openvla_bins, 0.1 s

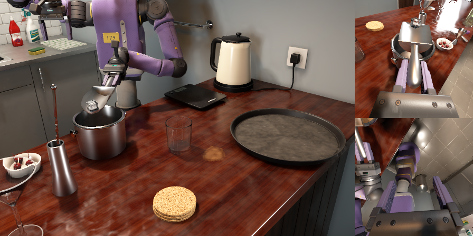R -384 -262 1014, 2 90 44, -100 2 1, 68. L -221 -109 1033, -9 67 -74, -99 -2 10, 21. Camera 1466, -2 -90 -44

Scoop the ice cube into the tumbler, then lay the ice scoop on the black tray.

128 128 128 128 128 128 255 129 128 128 128 128 128 1
